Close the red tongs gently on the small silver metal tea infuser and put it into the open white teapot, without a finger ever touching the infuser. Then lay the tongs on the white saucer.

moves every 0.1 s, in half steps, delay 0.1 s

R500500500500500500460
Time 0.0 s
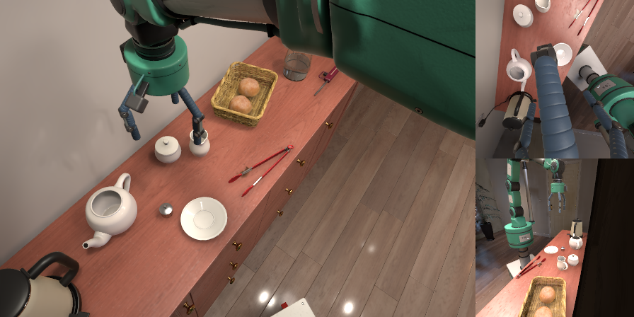C556 R470632356500600500589500546128e545515262

R504502502500502500460
R508506505500506500460
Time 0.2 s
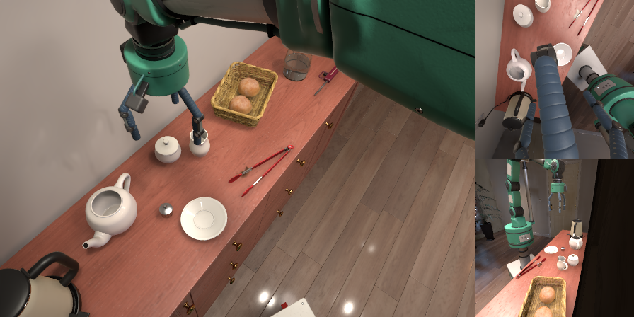C556 R471633356500600500589500545128e545515262

R515514509500514500500
R521522515500524500460
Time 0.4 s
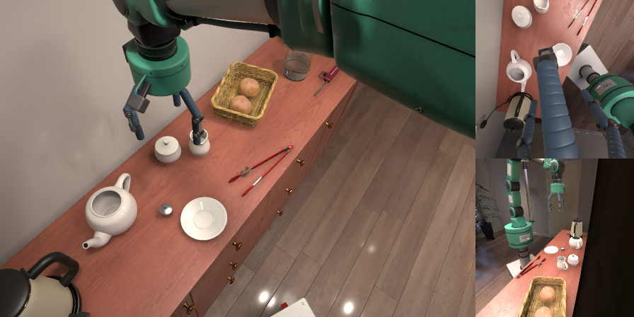C556 R472633357500600500590500543108e545515262

R529530520500532500477
R536534522500536500500
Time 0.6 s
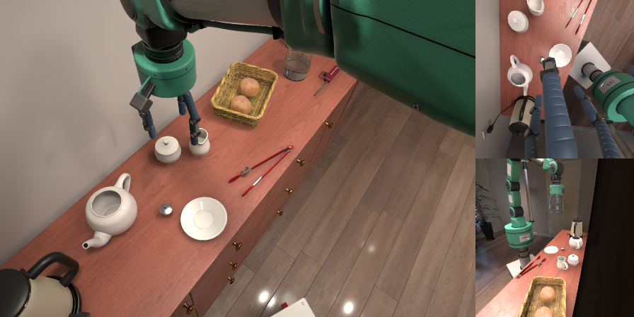C556 R474636359500600500594500534088e546516263

R539536525500538500500
R539536525502538499500
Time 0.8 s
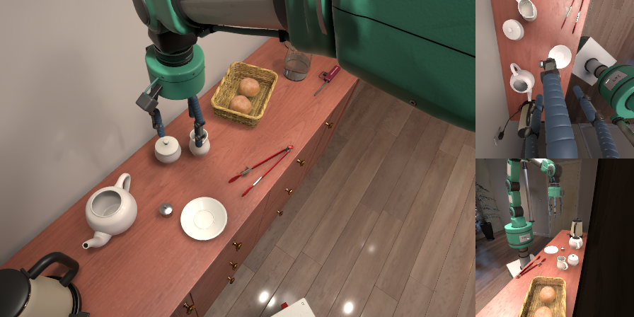C556 R478640361500600499598500521076e546516264

R539536525502538499500
R539536525502538499500
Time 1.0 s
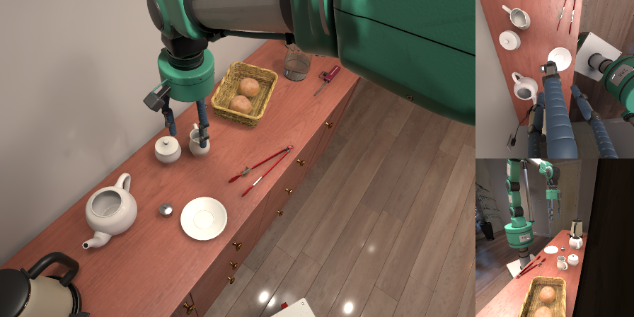C556 R482644364500600500600500506073e546517266

R539536528500538500500
R538536526500538500500
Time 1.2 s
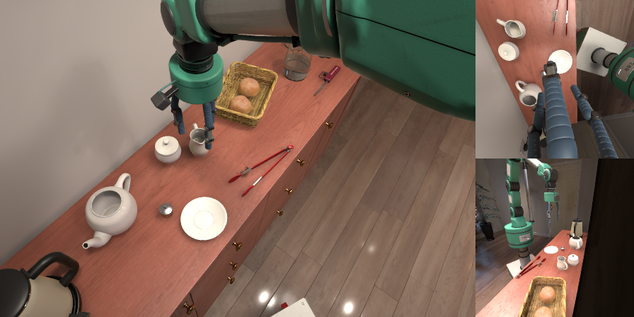C556 R486648367500600500600500492073e546517268

R539536525502538499500
R539538525502538499500
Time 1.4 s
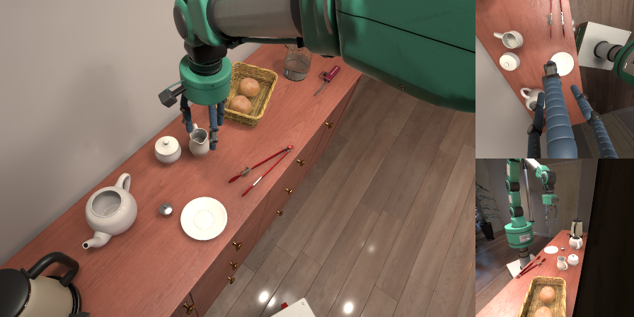C556 R490652369500600499598500478073e546518270

R539538525502538499500
R538538526502540499500
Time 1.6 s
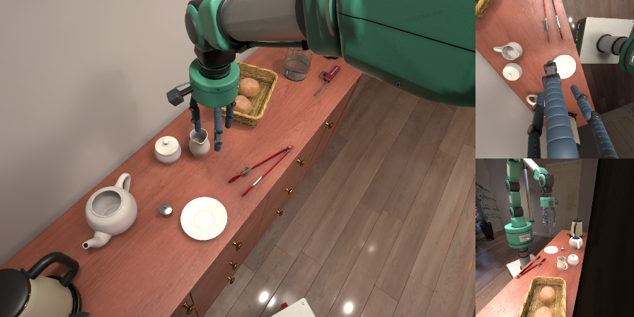C556 R495657373500600500592500461073e547520274

R539536525500540500500
R539536525500538500500
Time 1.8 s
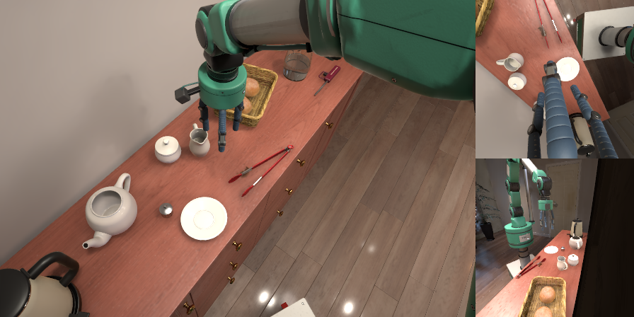C556 R499661375500600500586500448073e547521277

R540538526502538499500
R538538526502538499500
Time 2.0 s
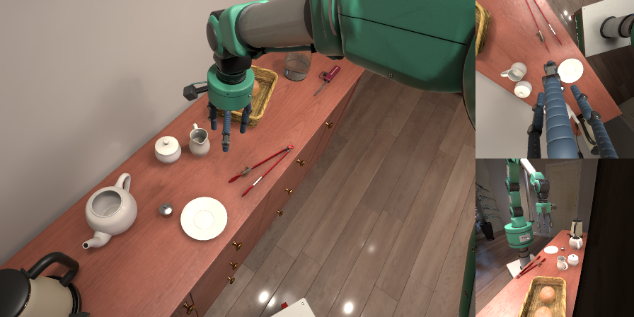C556 R503664377500600499580500440073e547521278

R538538526502538499500
R539536525500538500500
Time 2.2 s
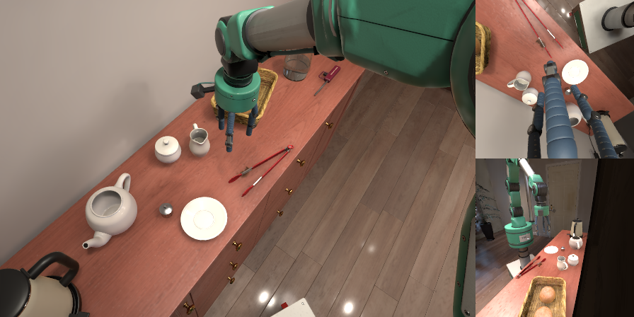C556 R507668380500600500570500429073e547523281

R539536525502538499500
R539538525502538499500
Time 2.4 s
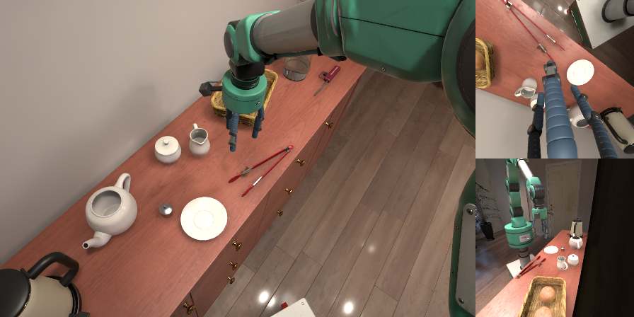C556 R511672383499600500559500420073e548524284

R539538525502538499500
R539536525500538500500
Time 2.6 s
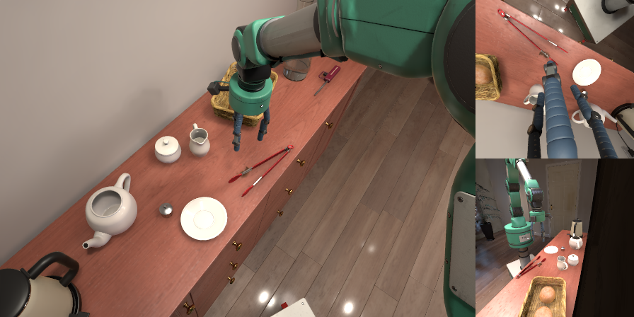C556 R515676385500600500548500412073e548525288

R540536526500538500500
R540538526502540499500
